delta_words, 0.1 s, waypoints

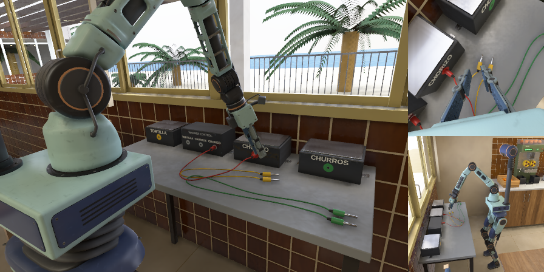R 175 333 820, 41 91 10, 26 -1 -97, 28. Base. Camera 1238, -2 31 95, 100 6 0

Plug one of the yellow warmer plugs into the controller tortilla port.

R right 5 down 8 near 16 cw 9 B500500500
